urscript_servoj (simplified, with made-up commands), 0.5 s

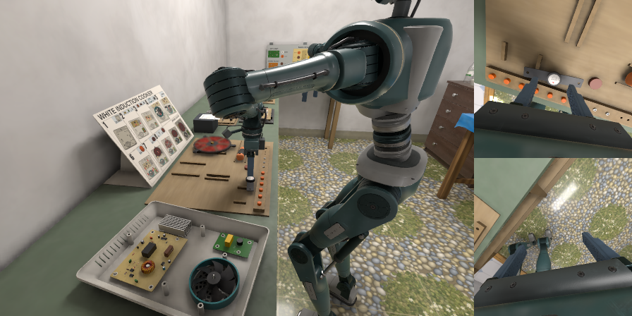R joints 113 66 -119 122 -86 79 -127, 378 -282 982, 0 0 -100, 0 -100 0, 110. L joints 79 65 -110 126 -112 74 -76, 316 270 844, -4 7 -100, 61 -79 -8, 58. Torso joints 426. Base. Camera -131 849 1275, 58 -66 -47, -75 -66 -1
right: servoj([1.9727, 1.1559, -2.0727, 2.1260, -1.5037, 1.3733, -2.2181])
right: rq_move(0)
left: servoj([1.3726, 1.1327, -1.9146, 2.1998, -1.9606, 1.2910, -1.3328])
left: rq_move(121)
set_torso([0.426])
set_base([0.000, 0.000, 0.0000])

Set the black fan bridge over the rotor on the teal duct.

right: servoj([1.9725, 1.1557, -2.0724, 2.1253, -1.5028, 1.3732, -2.2184])
left: servoj([1.3380, 1.1269, -1.9243, 2.1726, -1.9864, 1.2465, -1.3395])
left: rq_move(139)
set_base([0.000, 0.000, -0.0001])
